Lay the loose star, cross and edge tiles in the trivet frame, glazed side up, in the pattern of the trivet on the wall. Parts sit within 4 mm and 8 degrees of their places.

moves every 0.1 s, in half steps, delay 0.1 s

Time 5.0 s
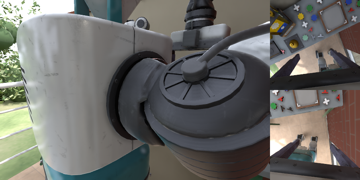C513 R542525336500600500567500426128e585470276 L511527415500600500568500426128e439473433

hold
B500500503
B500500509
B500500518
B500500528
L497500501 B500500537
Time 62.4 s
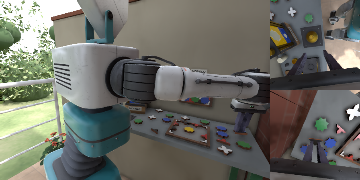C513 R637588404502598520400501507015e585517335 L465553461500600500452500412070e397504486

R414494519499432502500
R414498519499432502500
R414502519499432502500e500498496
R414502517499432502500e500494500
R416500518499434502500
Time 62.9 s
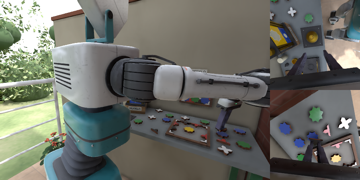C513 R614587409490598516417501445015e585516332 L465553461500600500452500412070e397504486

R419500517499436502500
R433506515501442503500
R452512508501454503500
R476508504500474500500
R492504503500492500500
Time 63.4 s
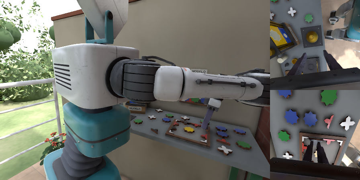C513 R599589412483598510450500413015e585517334 L465553461500600500452500412070e397504486

hold
hold
R503506499
R504514497
R503524499
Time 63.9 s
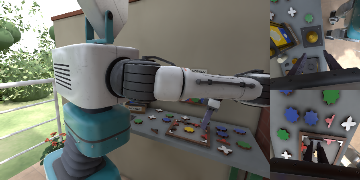C513 R599590412483598510450500413015e585518335 L465553461500600500452500412070e397504486

R503526499500500500510
R500516500500500500508
hold
hold
hold
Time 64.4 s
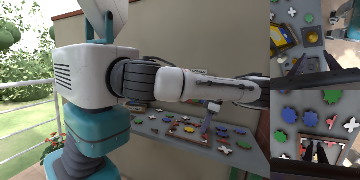C513 R599594412482598510450500413024e585519335 L465553461500600500452500412070e397504486

hold
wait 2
R500486500
R496474500498498499505
R478476500499486497500
R453488502498470495500
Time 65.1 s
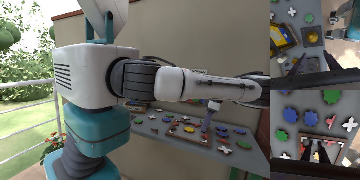C513 R598590412483598509452500412023e585518335 L465553461500600500452500412070e397504486

R428494501497460492500
R412494504497456492500
R405496503497456492500
R405500503498454495500
R407502504498454495500
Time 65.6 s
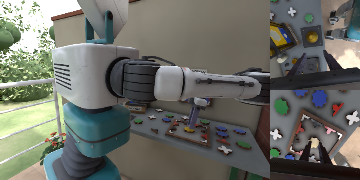C513 R576589413488599502489500401028e585517337 L465553461500600500452500412070e397504486

R406500506499456493500
R406500506502456492500
R407500504501456494500e491490542
R406500506503454495500
R410502508503456495500
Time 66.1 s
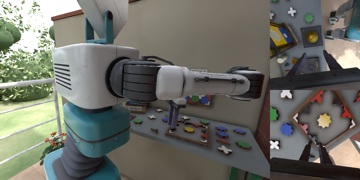C513 R551589414496600498531500405028e583515348 L465553461500600500452500412070e397504486

R427510505503462495500
R447514504502470496500
R472510502503484499500
hold
R500502500500500500500
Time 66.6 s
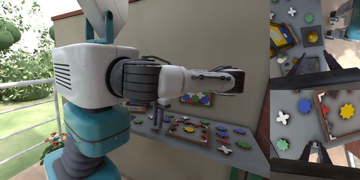C513 R536591415500600500555500417028e580516355 L465553461500600500452500412070e397504486

hold
hold
R500520500
R498536499499500502472
R498528499
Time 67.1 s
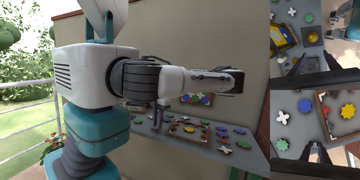C513 R536594415500600500555500417028e580518355 L465553461500600500452500412070e397504486

hold
R500502500
hold
hold
R500496500
R500478500
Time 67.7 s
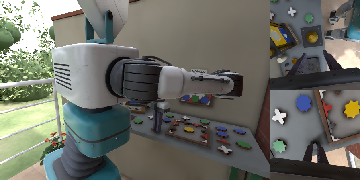C513 R536596415500600500555500417015e580519355 L465553461500600500452500412070e397504486

R505458498501498498500
R525460490501490498500
R549474477500482500500
R572484466499476502500
R589490458500474500500
